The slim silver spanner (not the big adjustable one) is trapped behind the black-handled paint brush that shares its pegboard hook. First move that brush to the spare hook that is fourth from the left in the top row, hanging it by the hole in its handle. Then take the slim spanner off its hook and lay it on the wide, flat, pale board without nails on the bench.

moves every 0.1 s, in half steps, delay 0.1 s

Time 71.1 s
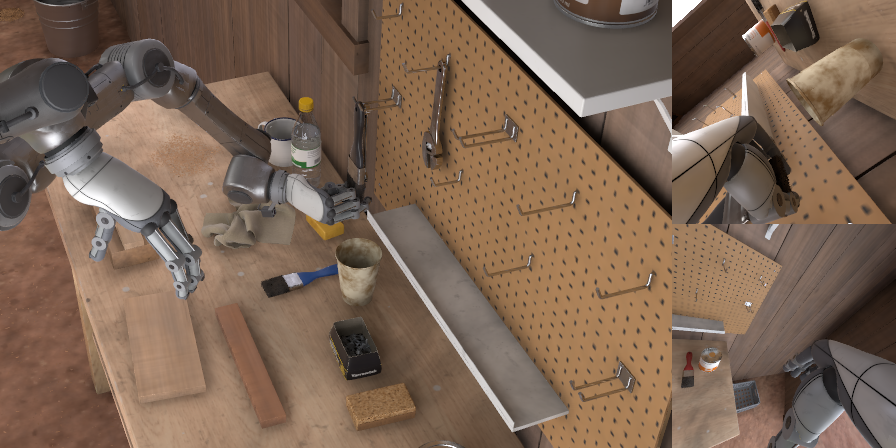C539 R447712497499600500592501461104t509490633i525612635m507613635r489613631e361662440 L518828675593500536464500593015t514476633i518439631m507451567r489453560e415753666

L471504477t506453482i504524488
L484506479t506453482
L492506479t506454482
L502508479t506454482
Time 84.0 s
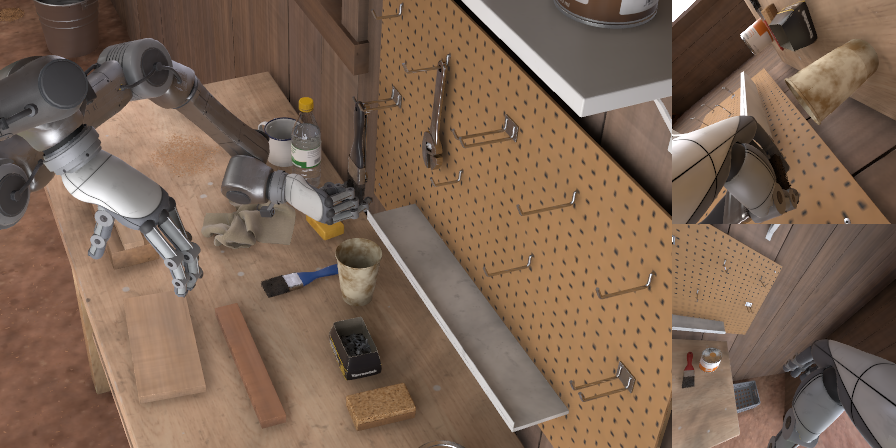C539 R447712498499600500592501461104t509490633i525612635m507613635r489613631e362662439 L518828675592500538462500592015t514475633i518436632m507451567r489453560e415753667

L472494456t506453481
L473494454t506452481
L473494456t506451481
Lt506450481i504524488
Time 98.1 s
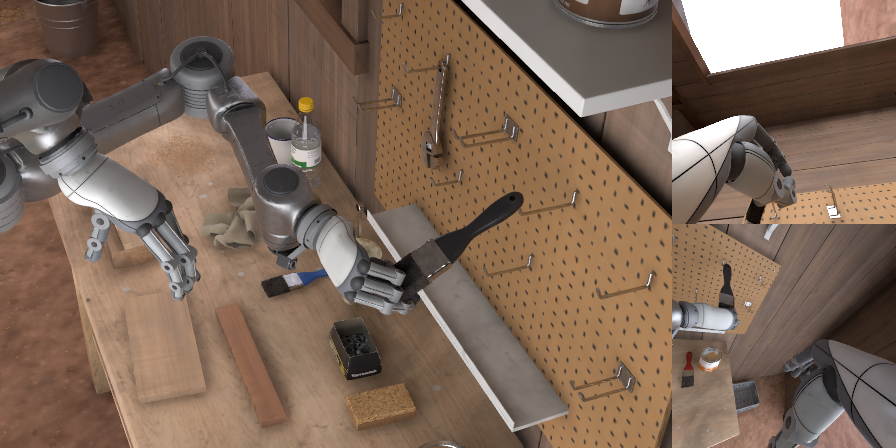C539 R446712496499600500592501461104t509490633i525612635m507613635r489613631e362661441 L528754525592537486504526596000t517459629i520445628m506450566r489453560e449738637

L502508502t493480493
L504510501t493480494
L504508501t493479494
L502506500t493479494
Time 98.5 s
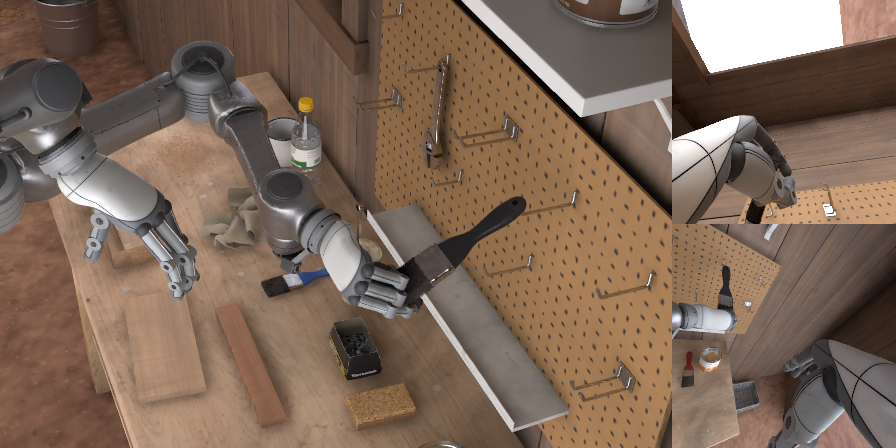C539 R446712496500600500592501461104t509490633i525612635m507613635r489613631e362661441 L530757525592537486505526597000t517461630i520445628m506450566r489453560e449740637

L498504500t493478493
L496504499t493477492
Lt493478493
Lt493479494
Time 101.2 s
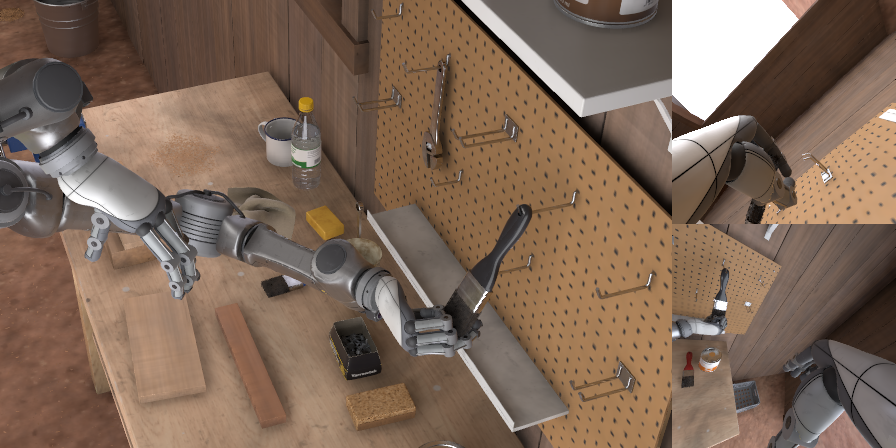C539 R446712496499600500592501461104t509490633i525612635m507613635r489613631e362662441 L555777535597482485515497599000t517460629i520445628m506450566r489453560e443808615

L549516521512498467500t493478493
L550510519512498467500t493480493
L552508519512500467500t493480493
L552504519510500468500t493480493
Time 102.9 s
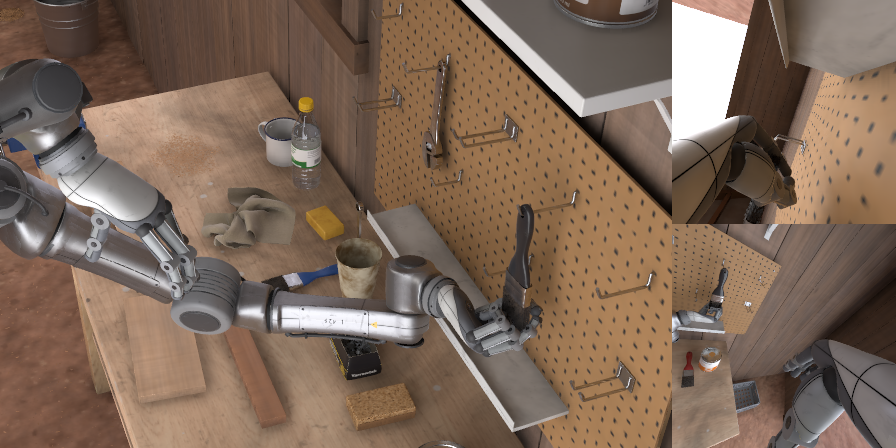C539 R446712496499600500592501461104t509490633i525612635m507613635r489613631e362662442 L575779544583448480508476597000t517460629i520445628m506450566r489453560e450809586

Lt498496500i500505498m500500501
Lt500499500i500501500
Lt500498500i500501500
Lt500498499i500501499
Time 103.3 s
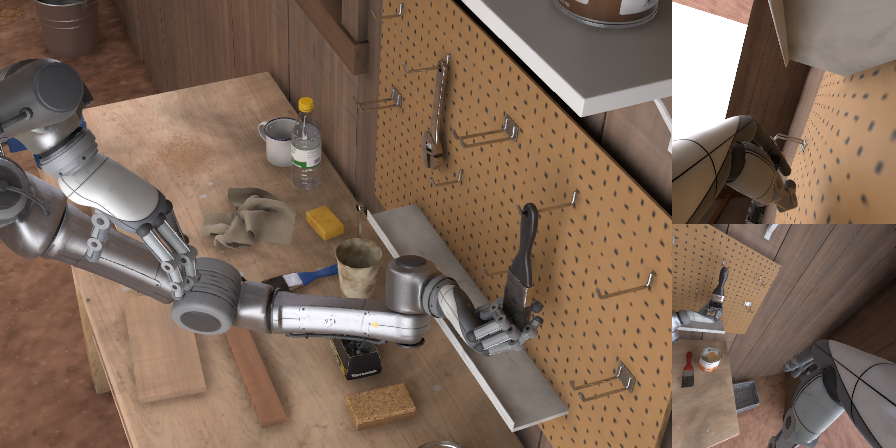C539 R446712496499600500592501461104t509490633i525612635m507613635r489613631e362662441 L575779544583447480508476597001t517463630i520442629m506449566r489453560e450809586

Li500501499
Lt497514503i499489503m500500502r500502503
Lt495531505i498472506m500502506r500503507
Lt494538504i498467506m500501509r500503507
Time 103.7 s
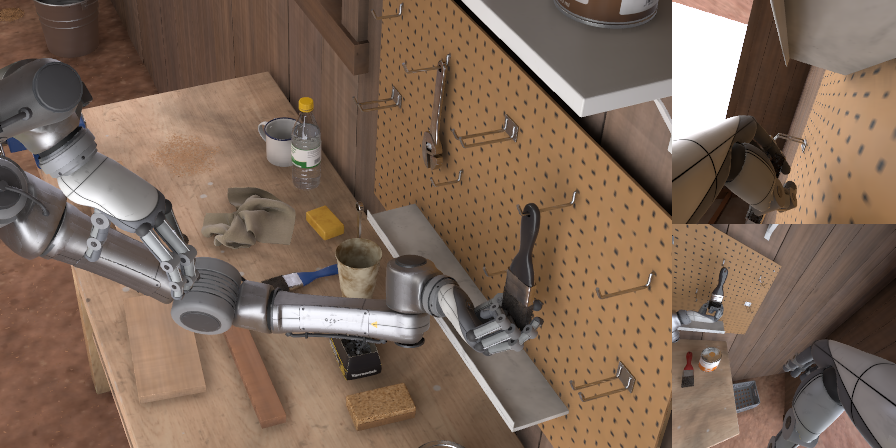C539 R446712496499600500592501461104t509490633i525612635m507613635r489613631e362662441 L575779544582447480508476597032t513484635i518422634m506451570r489456566e450809586

Lt496525501i498475503m500503509r500501506
Lt498512499m500502507r500500504
Li499495500m500501504
Lt500501499
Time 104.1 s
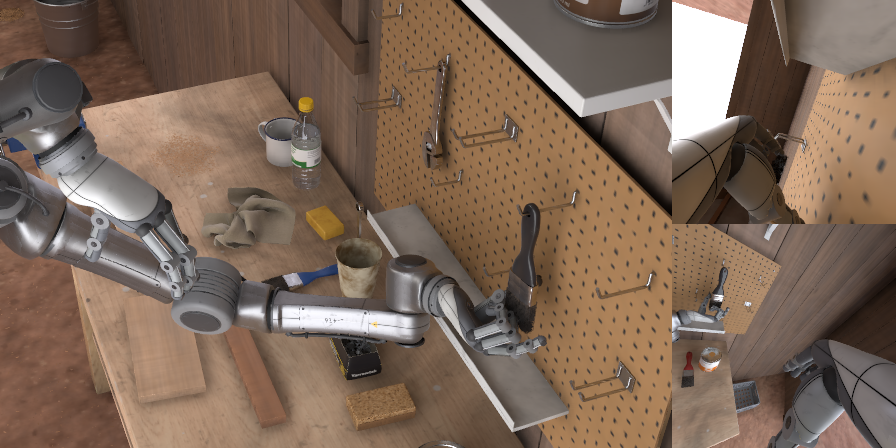C539 R446712496499600500592501461104t509490633i525612635m507613635r489613631e362662441 L575779544582447480508476597058t510502634i517404636m506453579r489456571e450809586

Lt500499499m500500501r500500501
hold
Lt500498500
Lt500498500
Lt500497500
hold
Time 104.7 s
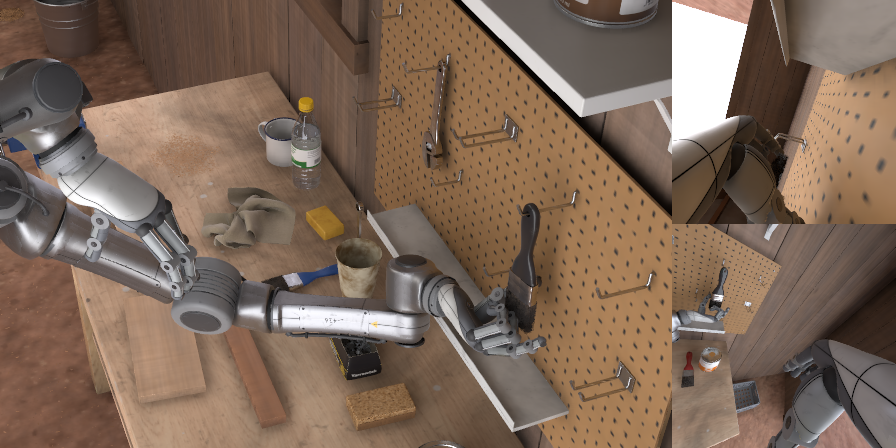C539 R446712496499600500592501461104t509490633i525612635m507613635r489613631e362662441 L575779544582447480508476597053t511497634i516403636m506453580r489456571e450809586

Lt500497500
hold
Lt500498500
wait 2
L479502496500486500500
L463506497500470500500
L453510497500462500500
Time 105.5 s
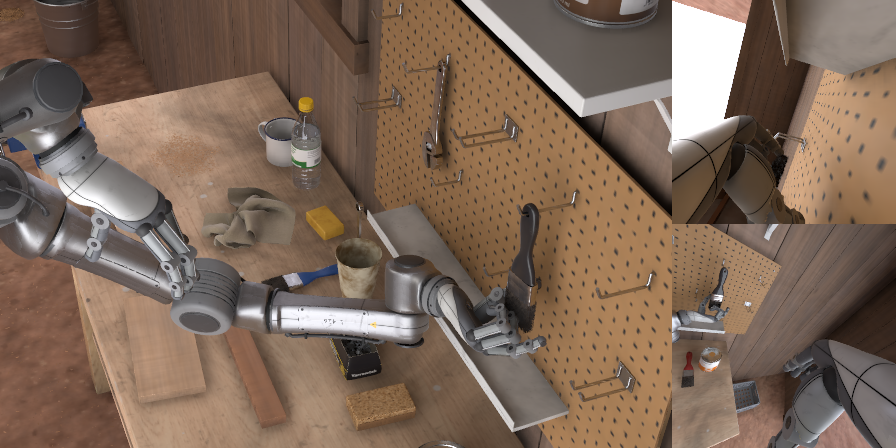C539 R446712496499600500592501461104t509490633i525612635m507613635r489613631e362662441 L573780544584448485502476597052t511496634i516403636m506453580r489456571e445816586

L451506497500462498500
L451506499500462498500e449548467
L451504497500462500500e451542468
L439500487500476500500e457534500
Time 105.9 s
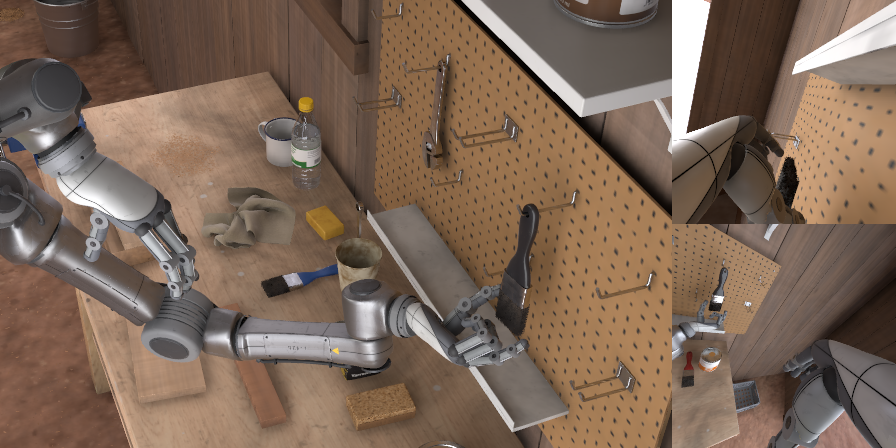C539 R445712496499600500592501461104t509490633i525612635m507613635r489613631e362661441 L564781545585447509475476594052t511496634i516403636m506453580r489456571e434827583

L427494477504490497500t500498500e470522546
L434484486515498493500t501494500i500503499e497490602
L449476501529498491500t501491500i500507499e524450638
L457472512537498489500t502490500i500509500e533424644
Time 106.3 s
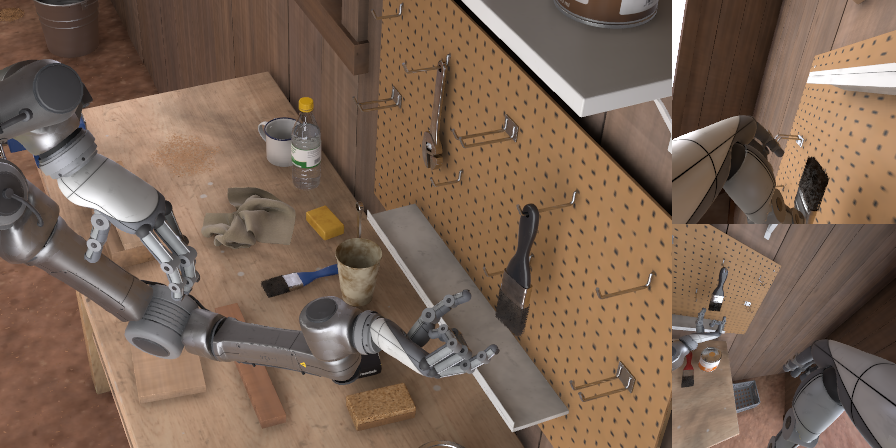C539 R445712496499600500592501461104t509490633i525612635m507613635r489613631e362661441 L550779542582443511466468588044t512490634i516407635m506453580r489456571e432824603

L458476514537498491500t502490500i500510500
L456478514537500491500t502490500i500510500
L454476515539498491500t501492500i500510500
L453478521539498491500t501493500i500510500
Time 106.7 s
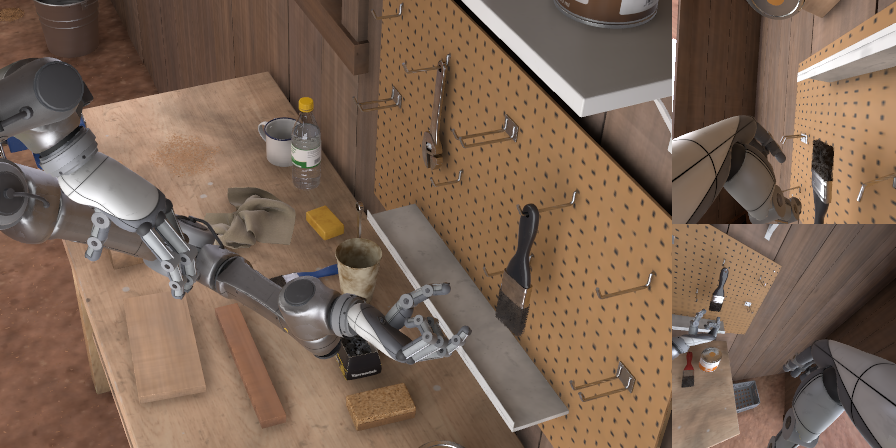C539 R446712496499600500592501461104t509490633i525612635m507613635r489613631e362662441 L542776544578438497463450578028t514479634i516418635m506453580r489456571e436807628

L452478527537498491500t501494500i500504500
L453482533537498493500t500499500i500504500
L452484535537498493500t500498500
L452486539537498491500t500492498i501510498m500500499r500500499
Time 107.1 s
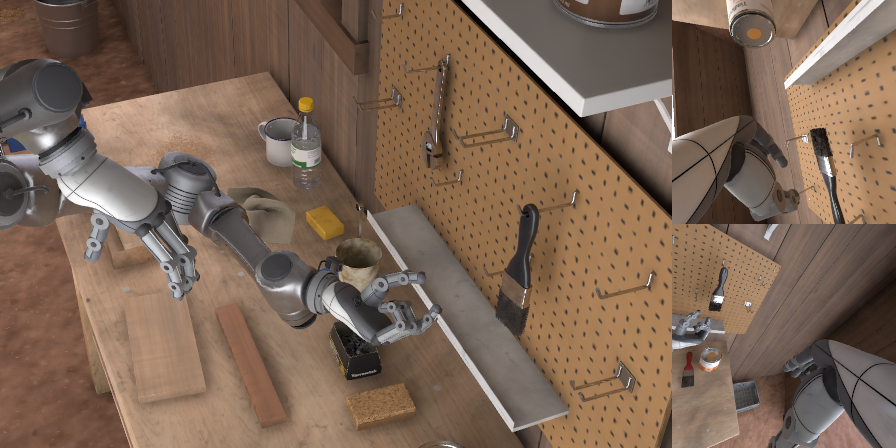C539 R446712496499600500592501461104t509490633i525612635m507613635r489613631e362662441 L533772550575437481458432561019t515474634i517425635m506453580r489456571e434788644

L451488544537498491500t500501500i500501500m500500501r501500500
L452492548537498493500t500498500i500502500r501500500
L453496554537498493500t501486497i502514496m500499498r500500498
L454498559537498493500t500501501i499498501m500499500r499500500
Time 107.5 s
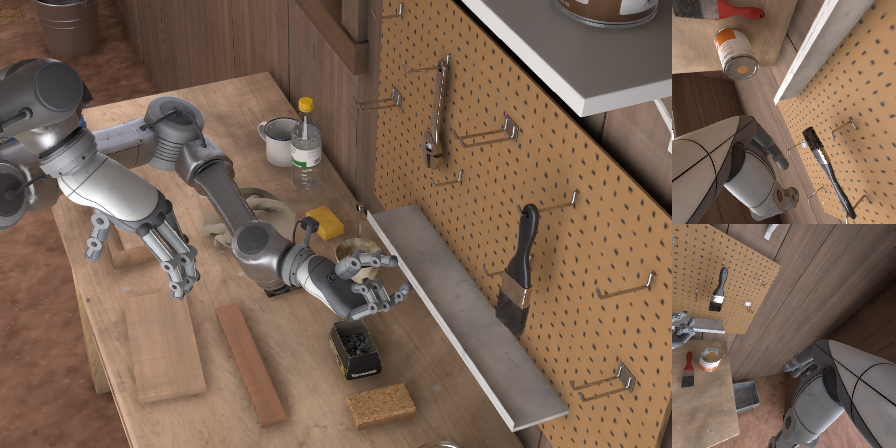C539 R446712496499600500592501461104t509490633i525612635m507613635r489613631e362662441 L523771559572440465454421540013t515470633i517429635m506454580r490456571e427769657

L455502565537498493500i498493501
L456506569537498493500
L457510573537498493500
L460514579538500495500i500499500
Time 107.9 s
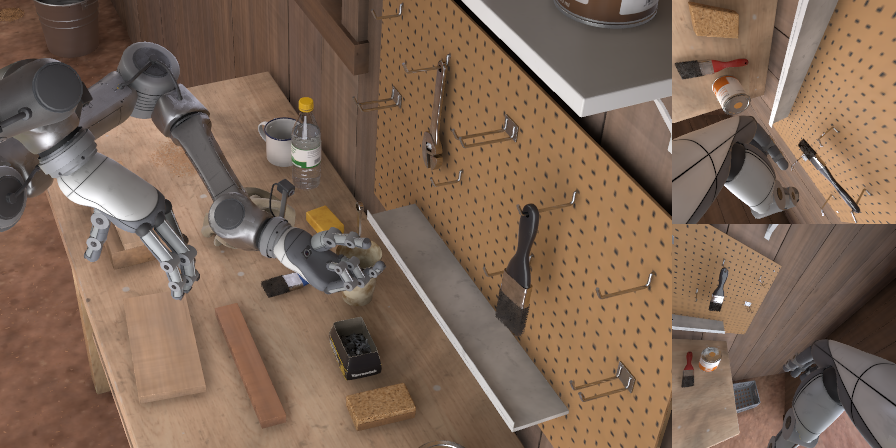C539 R446712496499600500592501461104t509490633i525612635m507613635r489613631e362662441 L513774574570450449449415513017t515472634i516427635m507452580r489456571e416747665

L461518583538500497500
L462524591538500497500
L465528594536500497500
L467532598536502497500e486412468
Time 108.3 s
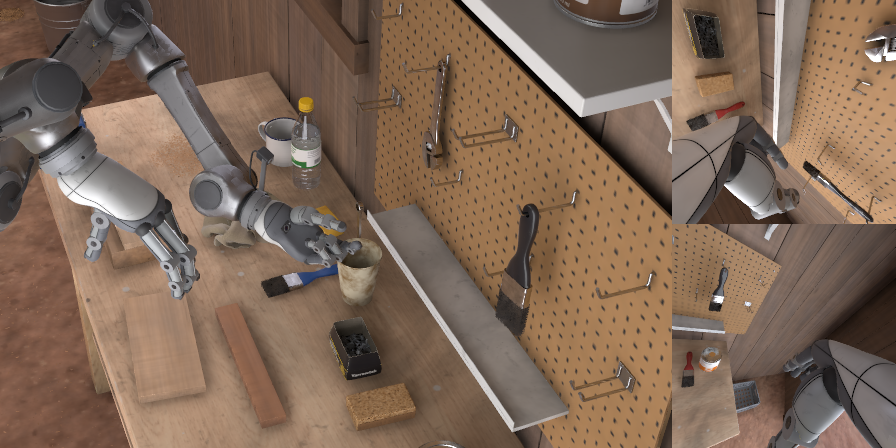C539 R446712496499600500592501461104t509490633i525612635m507613635r489613631e362662441 L505779590570463438448415492017t515473634i516427635m507452580r489456571e410718661

L470536599536502497500
L474540602534502498500
L476544602532504498500
L478544602530504498500
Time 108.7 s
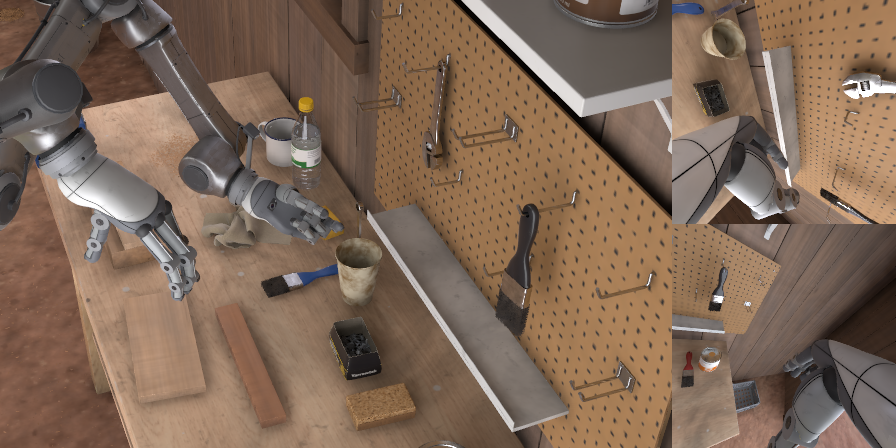C539 R446712496499600500592501461104t509490633i525612635m507613635r489613631e362662441 L500787610568479430447420473017t515473634i516427635m507452580r489456571e408708657

L480544599530504498500
L483546597530506498500
L487548594530506496500
L487552594530506496500
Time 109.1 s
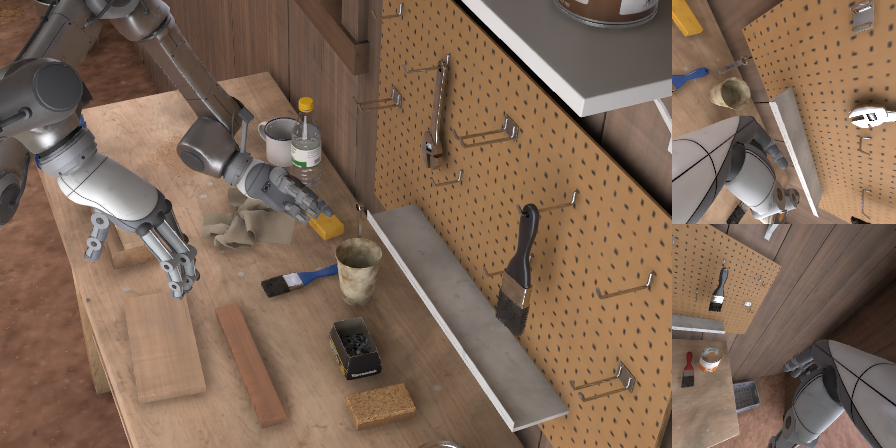C539 R446712496500600500592501461104t509490633i525612635m507613635r489613631e362662441 L496798631564494424444429458017t515473634i516427635m507452580r489456571e408710658

L489552594530506496500
L493554595531506494500
L495554593531508494500
L498554590533508494500
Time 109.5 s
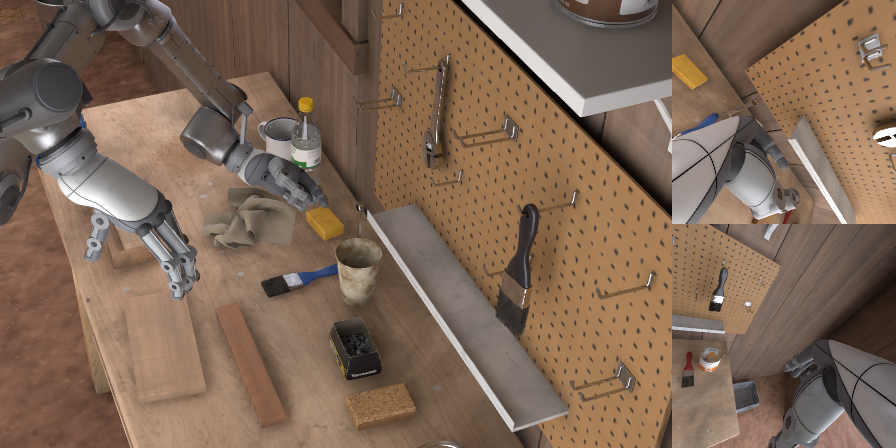C539 R446712496500600500592501461104t509490633i525612635m507613635r489613631e362662441 L494812654559511420438443446017t515473634i516427635m507452580r489456571e408720663

L500556587535508491500
L503556581535508489500
L506556576535508489500
L511556569536506487500
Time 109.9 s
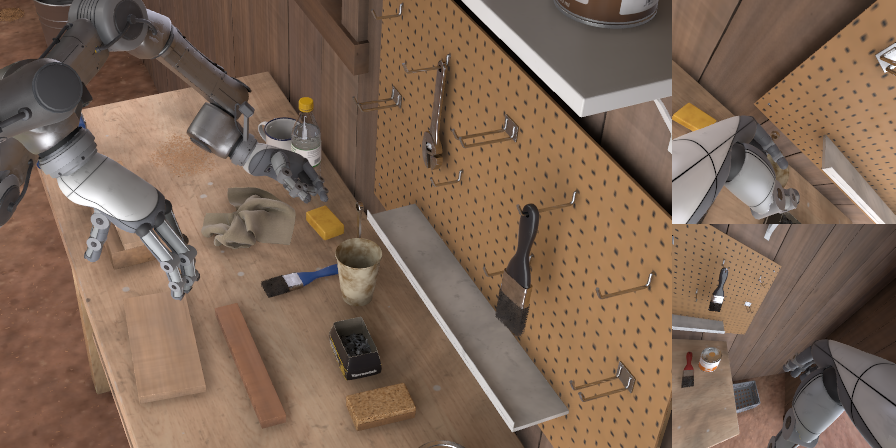C539 R446712496500600500592501461104t509490633i525612635m507613635r489613631e362662441 L495825672554528421431462439017t515473634i516427635m507452580r489456571e407735668

L512554563536506487500
L516554554536506487500
L523552545536506485500
L530552529536506485500
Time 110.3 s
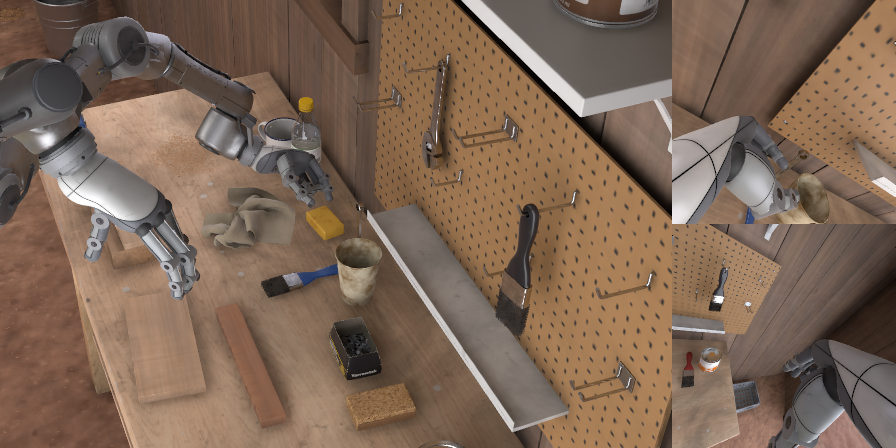C539 R446712496500600500592501461104t509490633i525612635m507613635r489613631e362662441 L497836683553541426425482436017t515473634i516427635m507452580r489456571e407752670

L537550513532504486500
L547548491521502490500
L550542472
L536524473
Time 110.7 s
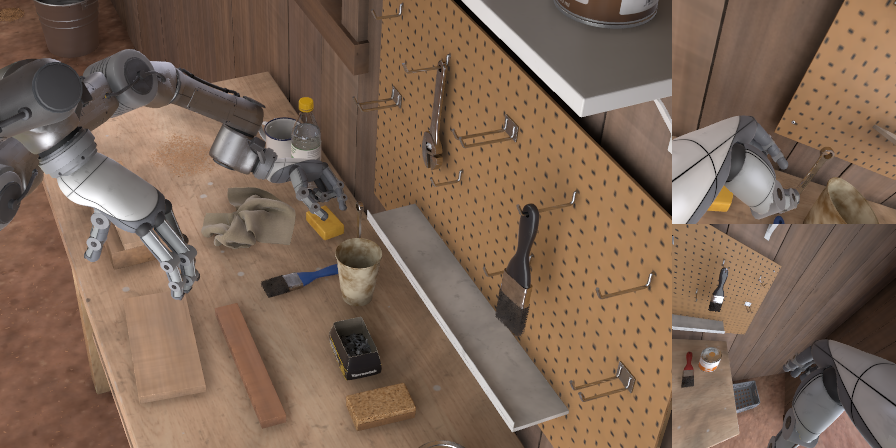C539 R446712496500600500592501461104t509490633i525612635m507613635r489613631e362662441 L506848686554550432422499438017t515473634i516427635m507452580r489456571e411766667

hold
hold
hold
hold
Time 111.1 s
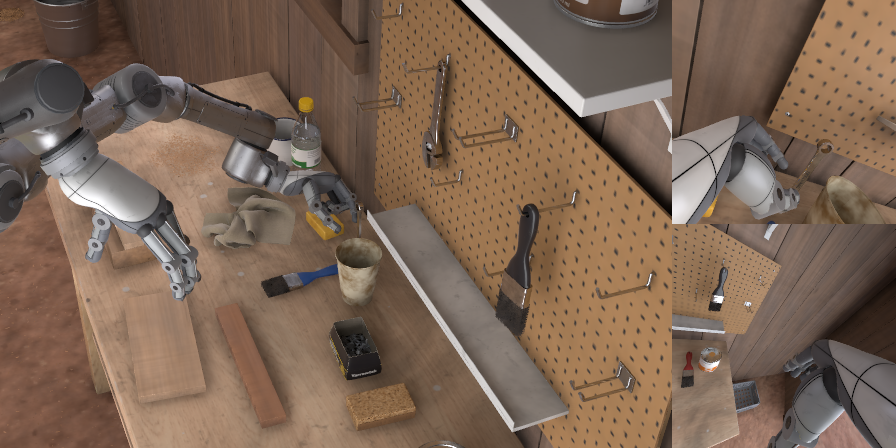C539 R446712496500600500592501461104t509490633i525612635m507613635r489613631e362662441 L509850683554550432422500437017t515473634i516427635m507452580r489456571e412768667

hold
L500498498
hold
L498496498
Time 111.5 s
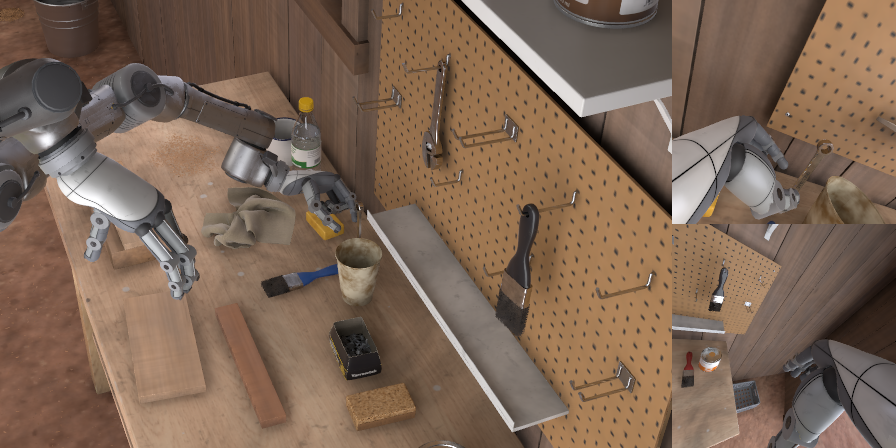C539 R446712496499600500592501461104t509490633i525612635m507613635r489613631e362662441 L510850683554550432422499437017t515473634i516427635m507452580r489456571e412768667

hold
hold
hold
L508504486502506500500
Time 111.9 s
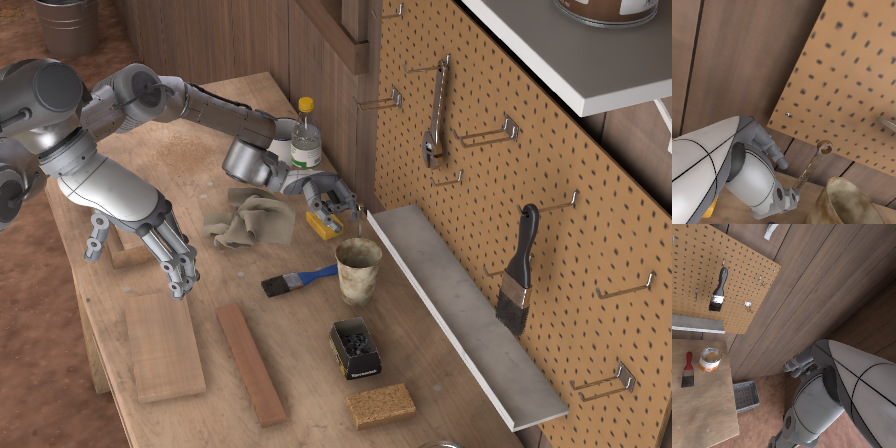C539 R446712496499600500592501461104t509490633i525612635m507613635r489613631e362662441 L509850683555550432422500437017t515473634i516427635m507452580r489456571e412768667

L520510474502512500500t501497500
L521512472500510500500t500498499
L516510477500506500500t501493498i501505499m500501499r500500499
L511508482t500499500i500500501m500501500r500500501
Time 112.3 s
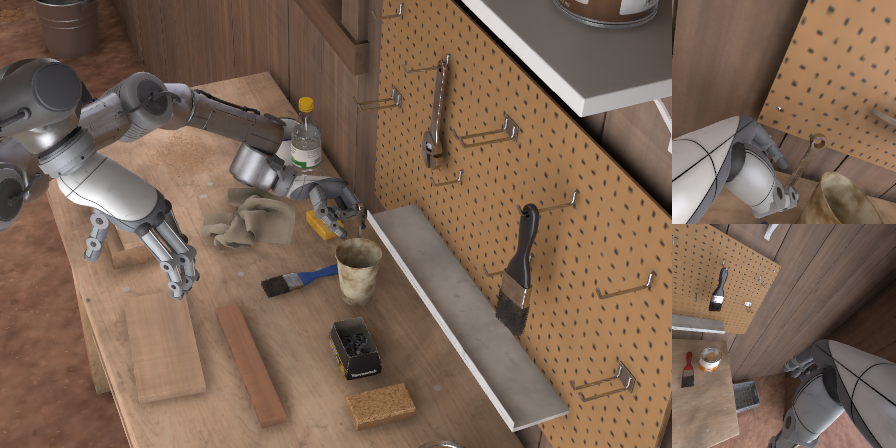C539 R446712496499600500592501461104t509490633i525612635m507613635r489613631e362662441 L513852679550550429419500442015t515470634i517427635m507453580r489456571e416772664

R494498499 L505506483t500502501i500499501r500500501
L500502490t500495499i500506499m500500499r500500499
Lt500500501i499502499m500499500r501500500
Lt500501500i499500500
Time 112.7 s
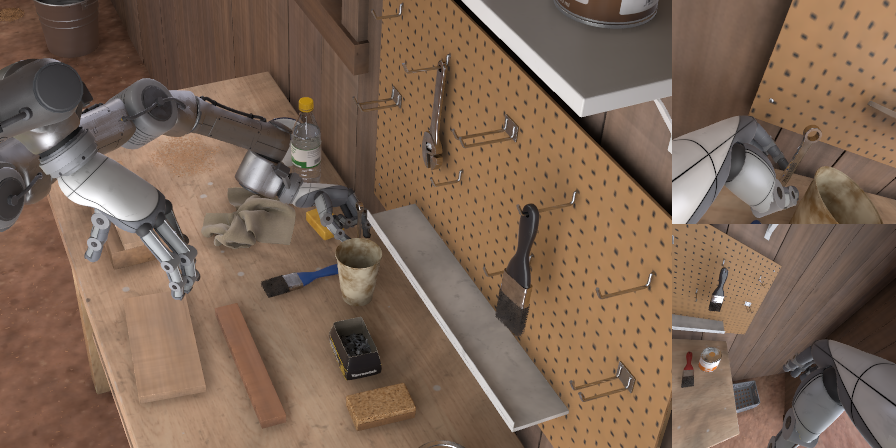C539 R446712496500600500592501461104t509490633i525612635m507613635r489613631e362662441 L515854677550550429418500442009t516467633i517431635m507453579r489456571e417773663

Lt500501501i500499501m500500501r500500501
Lt500496500i500503500
Lt501495500i500505500
Lt501495500i500505500
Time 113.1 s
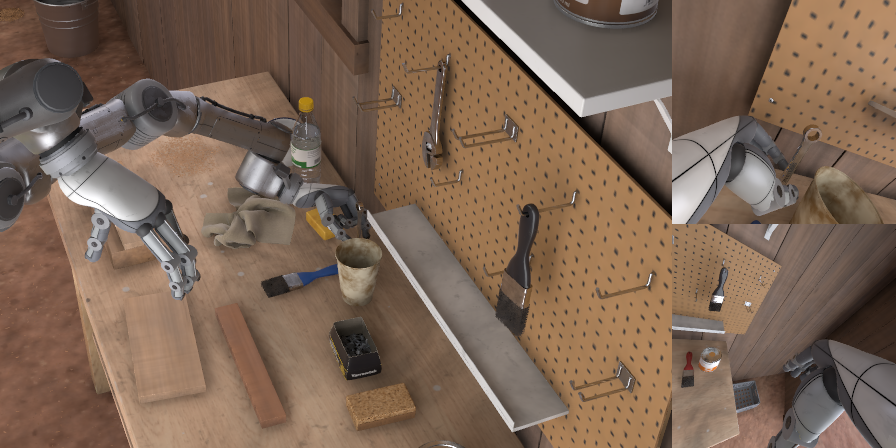C539 R446712496499600500592501461104t509490633i525612635m507613635r489613631e362662441 L515854677550550429418500442007t516465634i517432635m507453580r489456572e417773663

Lt501496500i501505500
Lt501496500i501505500
Lt501496500i501505500
Lt501496500i500505500
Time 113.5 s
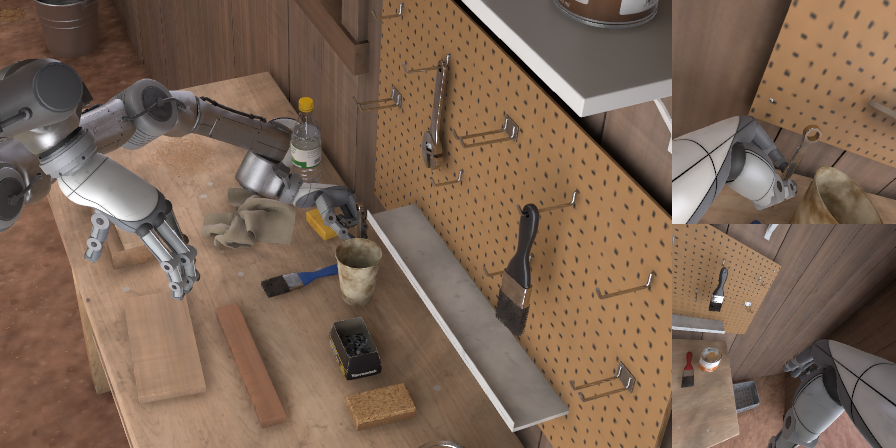C539 R446712496499600500592501461104t509490633i525612635m507613635r489613631e362662441 L515854677550550429418500442000t517461634i517438636m507453580r489456572e417773663

Lt501496500i500505500
Li500504500
Lt500493497i501508497m500500499r500500499
Lt501485494i503515493m500500497r500500497
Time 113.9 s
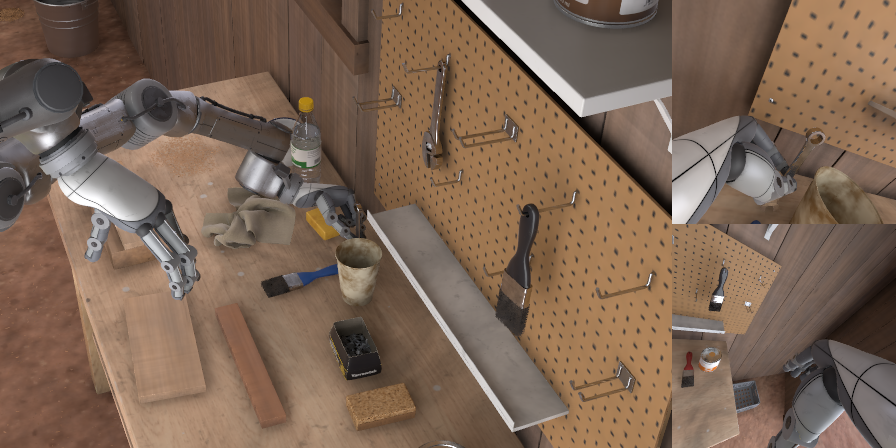C539 R446712496499600500592501461104t509490633i525612635m507613635r489613631e362662441 L515854677550550429418500442000t517458635i517441636m507453580r489456571e417773663

Lt502479491i504520490m500500496
Lt502480492r500500497
Lt502480492m500500497r500500497
Lt502480492m500500497r500500497
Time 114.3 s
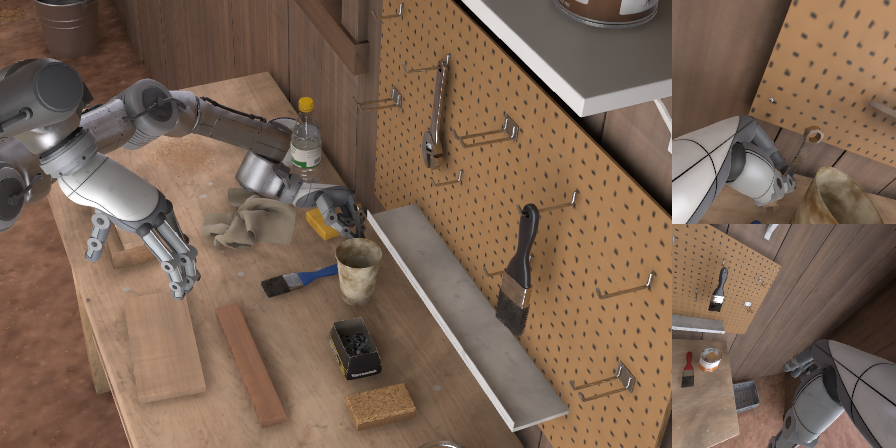C539 R446712496499600500592501461104t509490633i525612635m507613635r489613631e362662441 L515854677550550429418500442000t517457634i518442635m507453576r489456567e417773663

Lt502480492m500500497r500500497
Lt502480492m500500497r500499497
Lt502480492m500500497r500499497
L498494498t502480492m500500497r500499497
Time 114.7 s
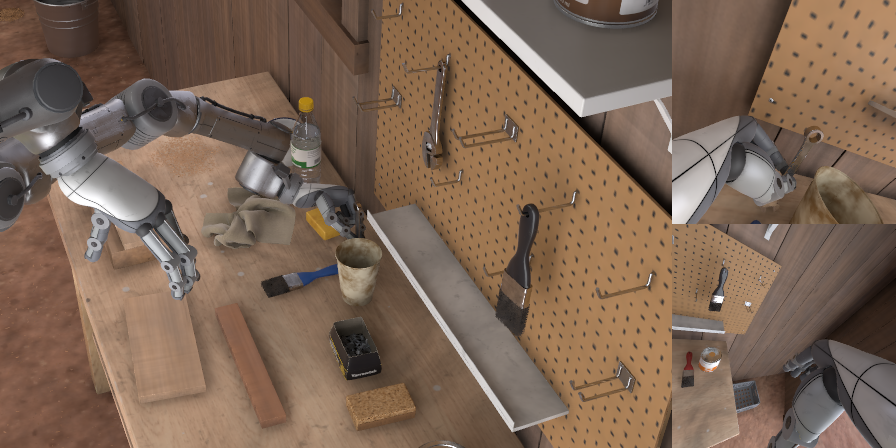C539 R446712496499600500592501461104t509490633i525612635m507613635r489613631e362662441 L515854677550550429418500442000t517457634i518442635m507453571r489455563e417773663

L498486498t502480492m500500497
L495476497t502480492m500499497r500499498
L488462500t502480492
L478454500502502502500t502480492m500499499r500499499
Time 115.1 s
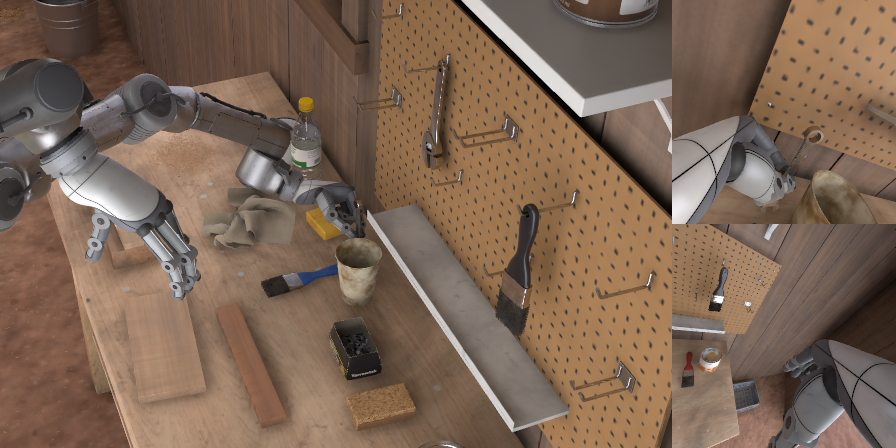C539 R446712496499600500592501461104t509490633i525612635m507613635r489613631e362662441 L514849677550550429418500442000t517457634i518442635m507452568r489454560e415769665

L449454501512506508500t502480492
L422462498522510518500t502480492
L408468489527512523500t502480492
L408472476529512523500t502480492
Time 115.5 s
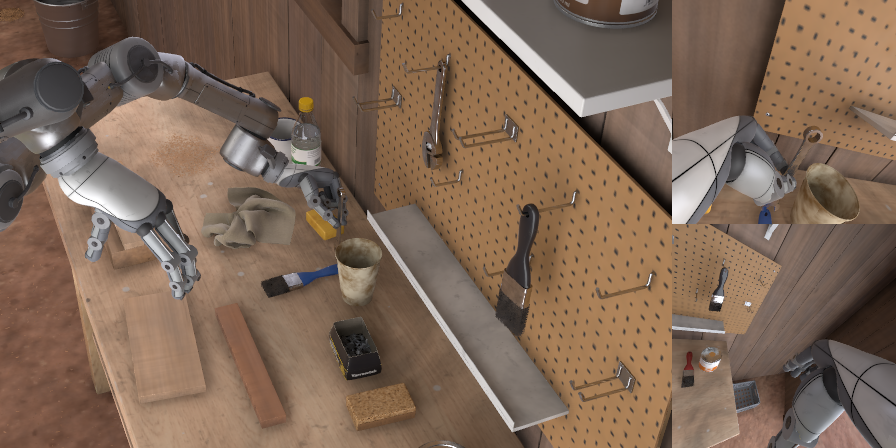C539 R446712496499600500592501461104t509490633i525612635m507613635r489613631e362662441 L501843676540564435416498446000t517457634i518442635m507451568r489454560e410749668

L414478463529512525500t501480492
L419484456529512525500t501480492
L421490448529512525500t501480492
L420494444528512527500t501480492
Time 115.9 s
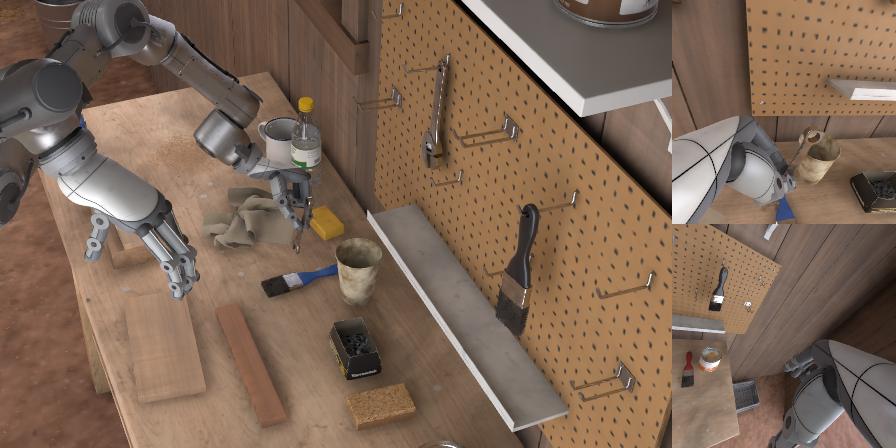C539 R446712496499600500592501461104t509490633i525612635m507613635r489613631e362662441 L484841668523582448413494452000t517457634i518442635m507451568r489454560e408728665

L423496439528512527500t501480492
L425500437528512527500t501480492
L427504434527510525500t501480492
L431508434525510526500t501480492
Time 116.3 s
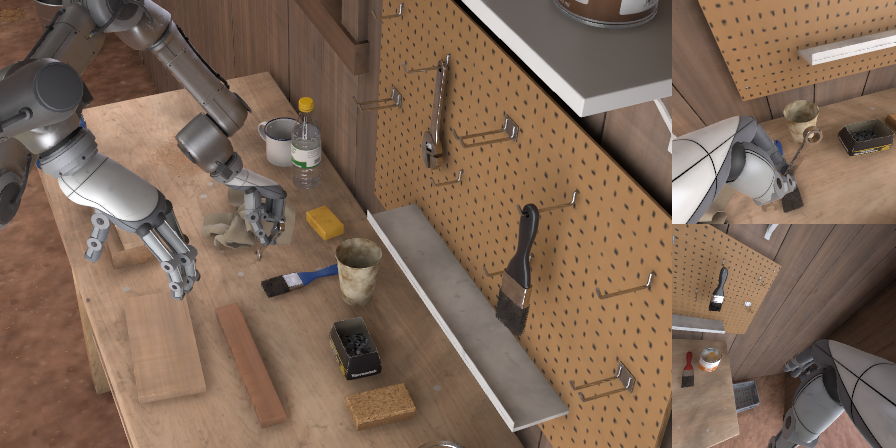C539 R446712496499600500592501461104t509490633i525612635m507613635r489613631e362662441 L467842655501594467411485456000t517457634i518442635m507451568r489454560e407716661

L430512432526512528500t501480492
L430516432526512528500t501480492
L432520431526512528500t501480492
L433522435526514528500t501480492
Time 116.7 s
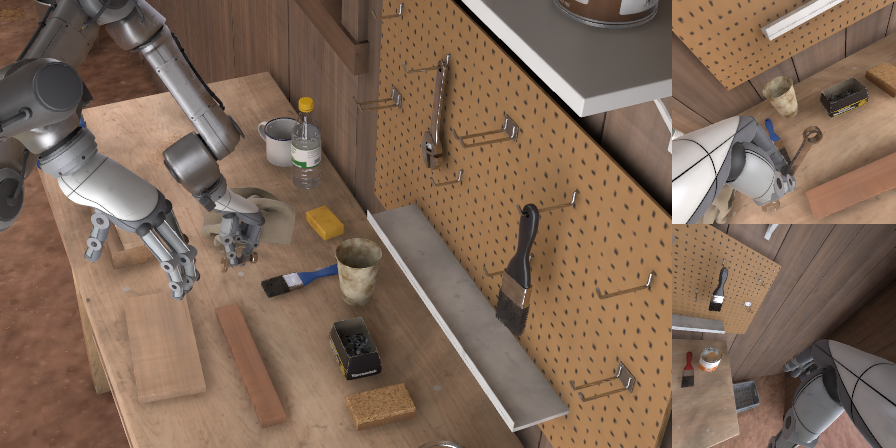C539 R446712496499600500592501461104t509490633i525612635m507613635r489613631e362662441 L453846643480597485412475460000t517457634i518442635m507451568r489454560e406714661

L436524439526514528500t501480492
L440524442524514528500t501480492
L441528444524514530500t501480492
L441528446524516530500t501480492
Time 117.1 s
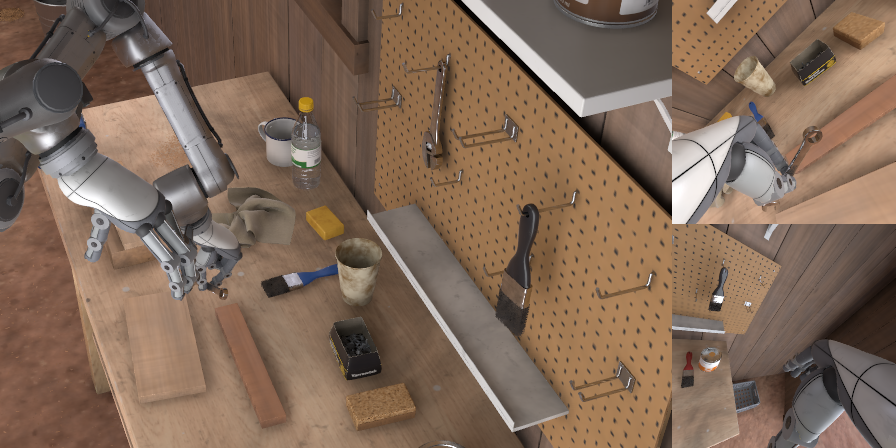C539 R446712496499600500592501461104t509490633i525612635m507613635r489613631e362662441 L440851632460591505414464463000t517457634i518442635m507451568r489454560e409724664

L443530448524516528500t501480492
L446530451522516529500t501480492e537602503
L444532453522518529500t501480492e540606497
L447534457521518527500t501480492e543606488
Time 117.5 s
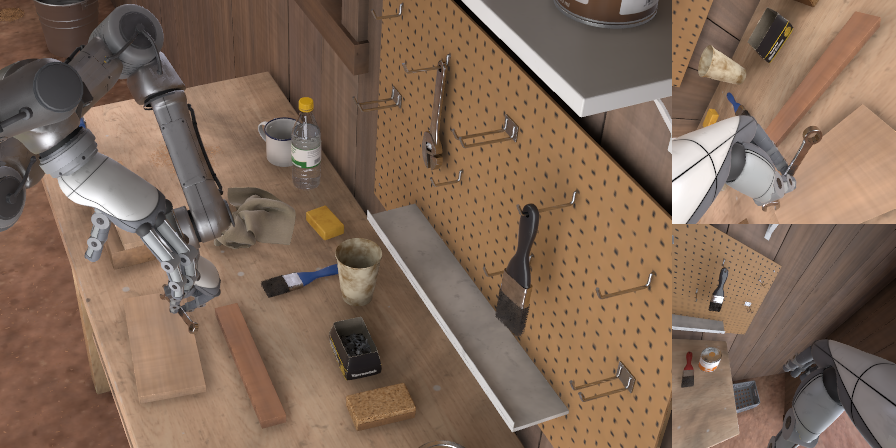C539 R446712496499600500592501461104t509490633i525612635m507613635r489613631e362662441 L428857623444579525418453467000t517457634i518442635m507451568r489454560e416744665

L460540469515512517500t501480492
L476546482t501480492
L489540494t501480492
L494528499t501480492
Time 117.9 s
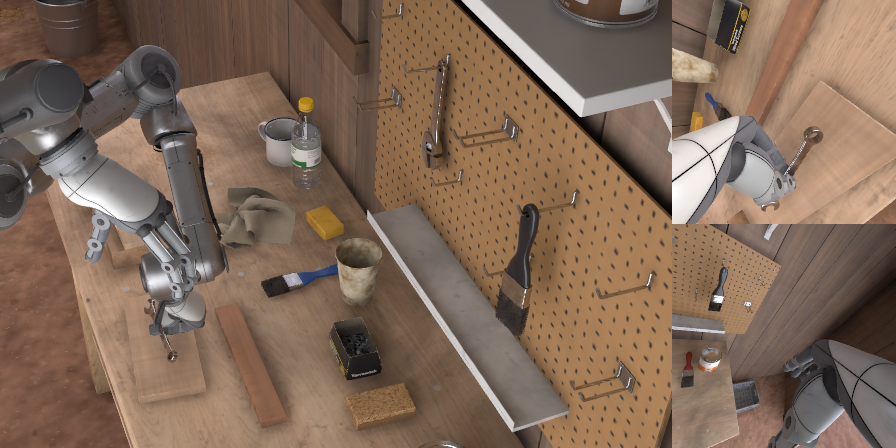C539 R446712496499600500592501461104t509490633i525612635m507613635r489613631e362661441 L424866620441575530420450468000t517457634i518442635m507451568r489454560e420759663

L496516499t501480492
L498508498t501480492
Lt501480492
Lt501480492
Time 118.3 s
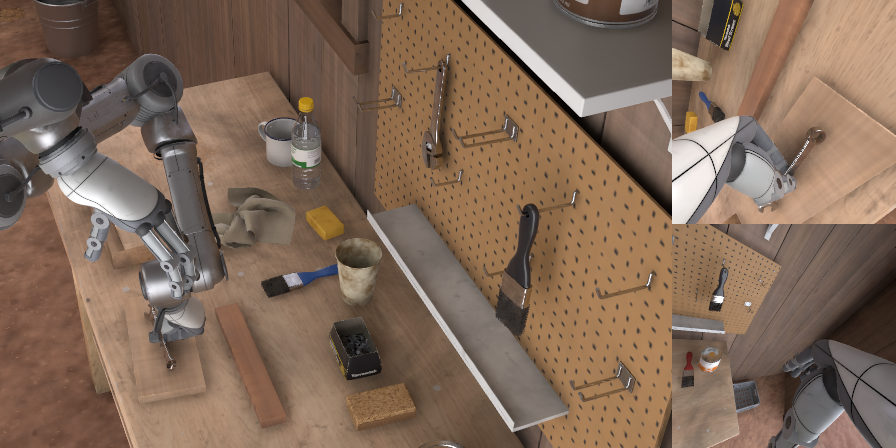C539 R446712496499600500592501461104t509490633i525612635m507613635r489613631e362661441 L424868620441575530420450468000t517457634i518443635m507451568r489454560e420761663

Lt501480492
Lt501480492
Lt501484494i503515494
L498496500t500494498i501506498
L498494498t500501500i499500500
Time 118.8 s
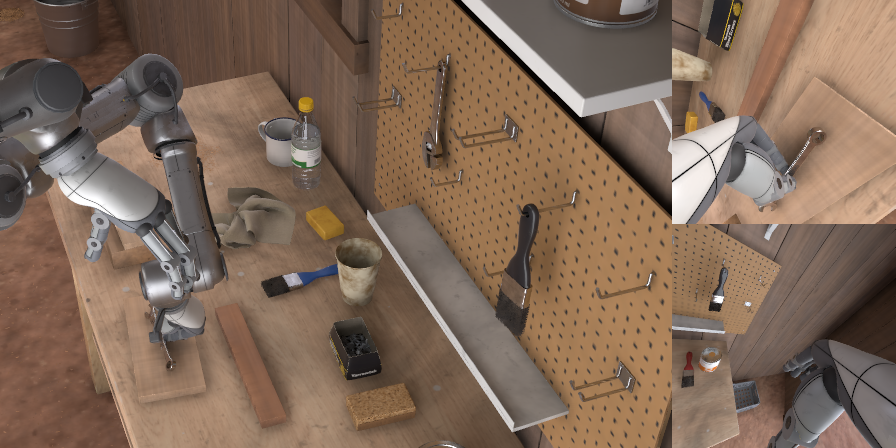C539 R446712496499600500592501461104t509490633i525612635m507613635r489613631e362661441 L424867620441575530420450468000t517457634i519442635m507451568r489454560e420761663

Li499500500
L498496498t500499500
L502488502t500499500
L509476504t500501499i500499499
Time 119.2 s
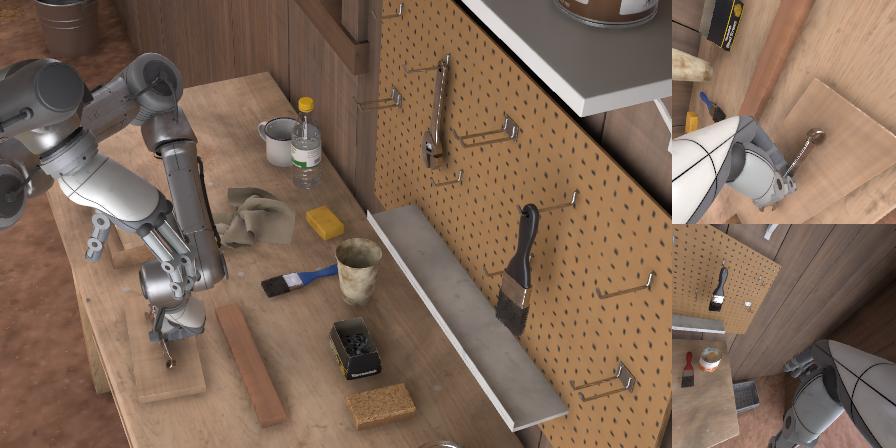C539 R446712496499600500592501461104t509490633i525612635m507613635r489613631e362661441 L425867620441575530420450468000t517459634i517441636m507451568r489454560e420760663

L518464507t499505499i499495499m500500501r500500501
L526454509t498510500i499490499m500499504r500502505
L542438517t498510500i499488500m500502507r500501506
L555422522i499493501m500501504r500501506
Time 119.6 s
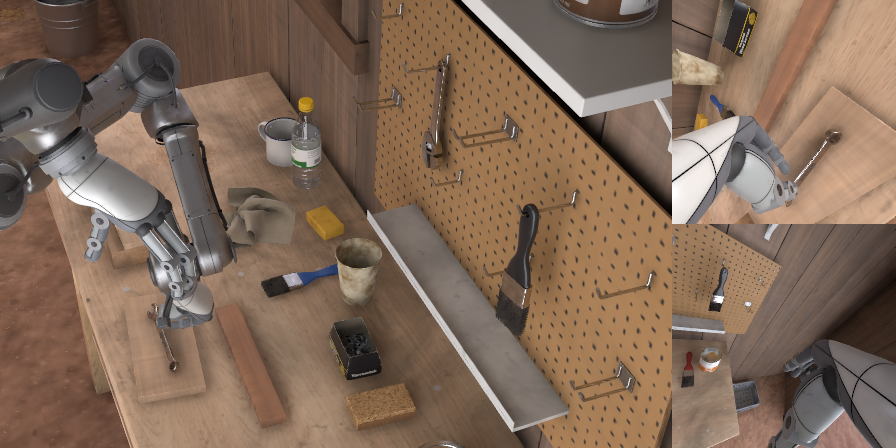C539 R446712496499600500592501461104t509490633i525612635m507613635r489613631e362661441 L432855623441575530420450468012t515469634i517430635m507452574r489455566e420750663

L562414525t500502500m500501506r500501506
L559418523m500500506
L537446515m500501504
L513476506m500500502r500500501
